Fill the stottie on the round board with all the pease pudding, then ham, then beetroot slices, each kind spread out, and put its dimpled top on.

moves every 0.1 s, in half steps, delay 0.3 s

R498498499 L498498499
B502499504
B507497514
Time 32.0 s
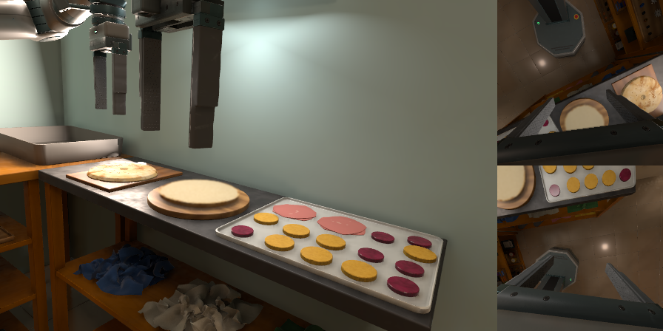C513 R479517348500600500561500421128e504463268 L425518432500600500438500579128e359464483

B513494529
B520492543
B526490555
B531488564
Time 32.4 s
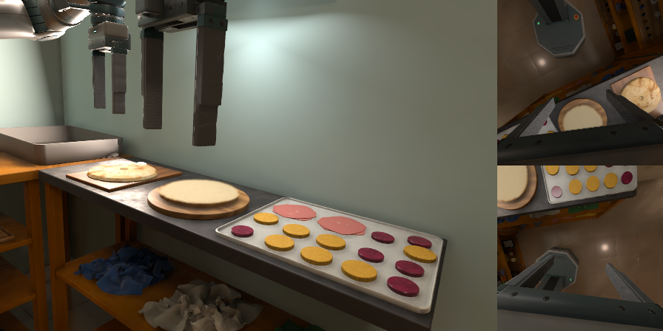C513 R480517350500600500562500422128e506463271 L424518433500600500437500578128e358464483

B533486571
B535486576
B536486577
B535487575
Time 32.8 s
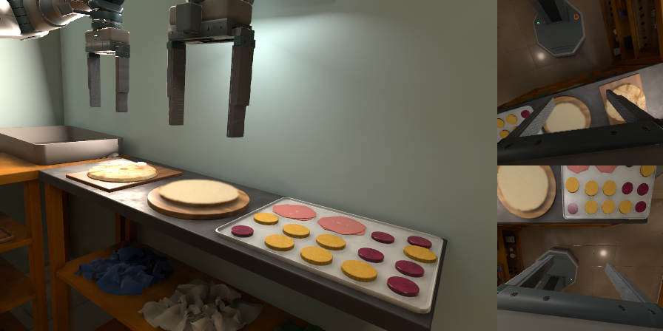C513 R486517377500600500575500434128e523463298 L417518449500600500424500565128e344464486

B533488570
B529489562
B524490552
B518492539
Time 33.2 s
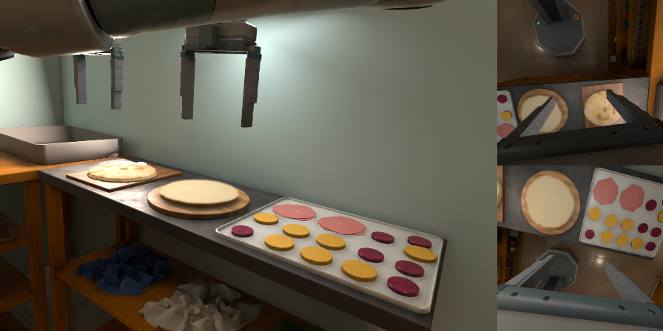C513 R486517410500600500588500452128e540463341 L403518465500600500412500547128e324464486

B511495525
B504498511
hold
hold
